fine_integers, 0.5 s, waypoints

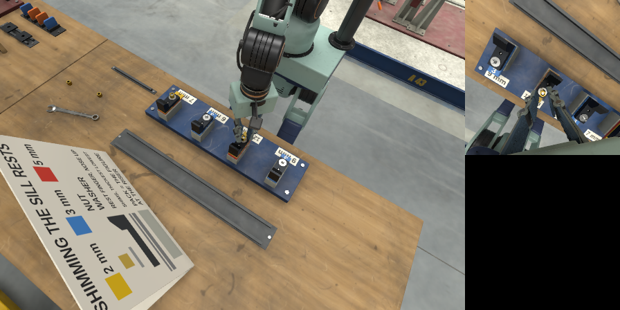R 394 53 100, 0 0 -100, 76 -65 0, 22. Base. Camera 752 194 689, -43 -20 -88, -55 83 8
39379,5283,10040,-28564,-13053,-75,2239,0,0,0

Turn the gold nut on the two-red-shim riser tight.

39340,5239,10044,-16803,-26587,-26,2243,0,1,0
